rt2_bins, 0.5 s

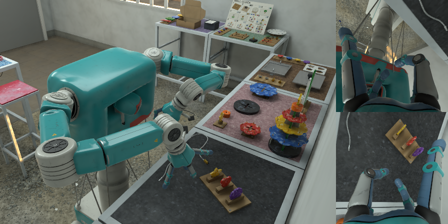R 495 -132 162, 19 36 -91, 88 -47 1, 23, tips 0 -18 123, 93 0 111, 0 18 123, -93 0 111. L 257 39 143, -49 -27 -83, 87 -17 -46, 20, tips 0 17 111, 93 0 111, 0 -17 111, -93 0 111. Base. Camera 796 -757 817, -45 72 -53, 84 55 3

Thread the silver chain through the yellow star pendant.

0 128 128 128 128 128 128 208 128 128 128 128 128 128 128 128 128 128 128 128 176 143 119 174 60 146 215 128 128 128 128 128 128 128 128 128 128 128 128 128 128 128
